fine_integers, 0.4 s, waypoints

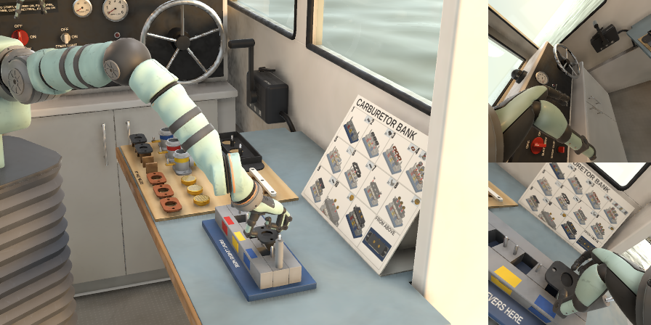R 191 -758 92, 10 14 -99, 84 -54 1, 26, tips 13 13 91, 13 66 91, 5 38 53. L 440 369 383, 0 0 -100, -100 0 0, 81, tips 13 10 103, 18 -89 104, 3 -89 105. Base. Camera -817 -1516 786, 72 58 -39, 63 -78 0
19101,-75781,9209,-26823,-14718,-2399,2610,1302,1314,9096,1326,6583,9147,539,3784,5328,44030,36852,38281,-22180,22200,6,8060,1272,1027,10333,1779,-8898,10428,345,-8948,10526,0,0,0

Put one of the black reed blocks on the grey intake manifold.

19149,-75854,8594,-26786,-14698,-2468,1155,1320,2013,8972,1418,5890,8951,539,3786,5319,44024,36819,38293,-22229,22219,-13,8060,1272,1027,10333,1779,-8898,10428,345,-8948,10526,18,28,11
